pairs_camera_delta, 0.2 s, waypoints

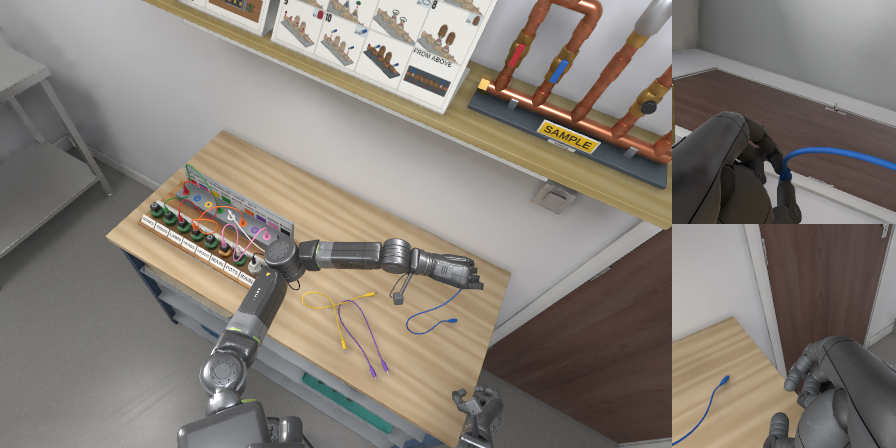R 315 393 928, -21 -16 97, 98 -9 19, 12, tips 17 28 106, 18 66 108, 6 43 74, -10 40 66, -22 39 59. L 352 147 1008, 73 18 66, -64 -17 75, 1, tips 18 -35 106, 19 -57 108, 7 -45 63, -10 -42 56, -22 -42 51. Base. Camera 2035, 10 -55 -83

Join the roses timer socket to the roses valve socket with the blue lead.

R: position x=+0 y=+0 z=+0 grip=-1 thumb thumb_x=+0 thumb_y=+0 thumb_z=+0 index index_x=+0 index_y=+0 index_z=+0 middle middle_x=+0 middle_y=+0 middle_z=+0 ring ring_x=+0 ring_y=+0 ring_z=+0 little little_x=+0 little_y=+0 little_z=+0 | L: position x=-1 y=-13 z=-52 rotation rx=-5.3 ry=+2.0 rz=-4.2 grip=-1 thumb thumb_x=+1 thumb_y=-6 thumb_z=-2 index index_x=+1 index_y=+6 index_z=-3 middle middle_x=+0 middle_y=+1 middle_z=+0 ring ring_x=+0 ring_y=+0 ring_z=+0 little little_x=+0 little_y=+0 little_z=+0 | base forward=+0 left=+0 turn_left=+0.0
